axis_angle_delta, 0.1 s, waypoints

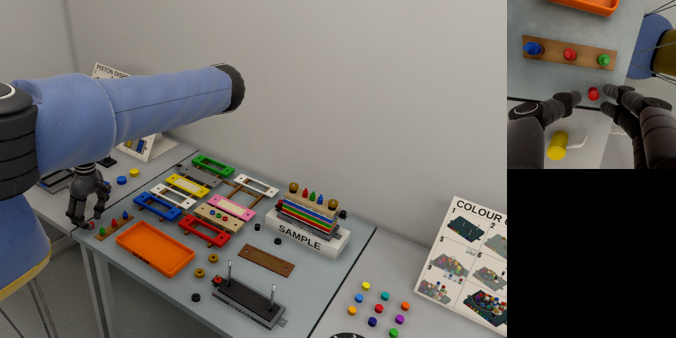R 476 173 35, -7 0 -100, -99 -11 7, 28, tips 0 -26 176, 15 25 178, -15 25 178. Base. Camera -131 -750 948, 72 41 -56, 54 -84 7

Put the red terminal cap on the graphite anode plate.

position: 0.0 -0.1 -1.1; rotation: -0.49 -0.86 -0.16 0.1; gripper: 2.8; thumb: 0.0 0.0 0.0; index: 0.0 0.0 0.0; middle: 0.0 0.0 0.0
base: 0.0 0.0 0.0
